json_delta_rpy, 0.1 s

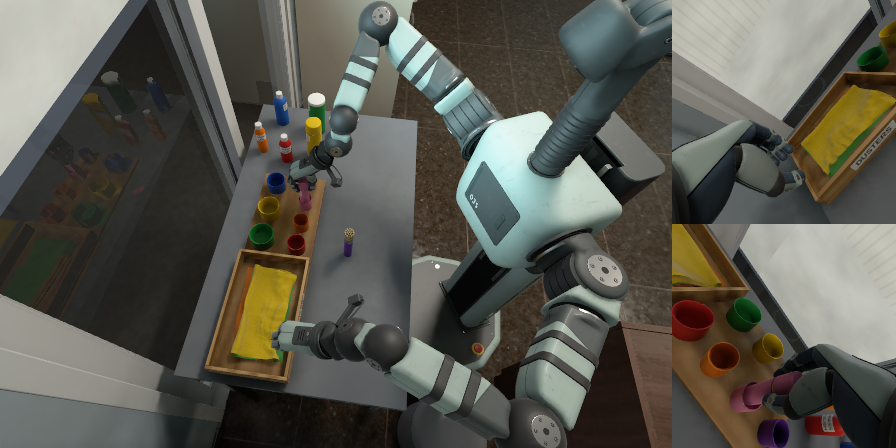R 466 -310 97, 0 0 -100, 95 -31 0, 22, tips 13 21 105, 18 54 105, 4 56 105, -11 49 102. L 593 112 180, 12 -8 -99, -87 47 -14, 24, tips 12 -21 104, 17 -58 105, 3 -58 105, -10 -58 102. Base. Camera 576 306 971, -16 -47 -87, -95 30 1

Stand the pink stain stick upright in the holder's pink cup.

{"right": {"position": {"x": -0.1, "y": 0.1, "z": -2.0}, "grip": 0.08}, "left": {"grip": 0.31}}
